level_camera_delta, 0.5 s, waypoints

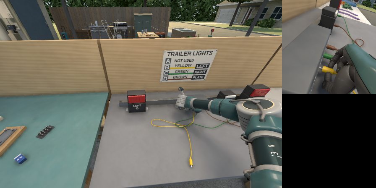R 382 558 556, 18 90 41, 98 -19 -1, 2, tips 18 34 106, 18 57 108, 7 45 63, -10 42 56, -22 42 51. Base. Camera 592, 0 60 80, 100 0 0

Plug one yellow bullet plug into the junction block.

R495498509500500500498t502523485i504478485m500500500r500501500l500500499 B500500500
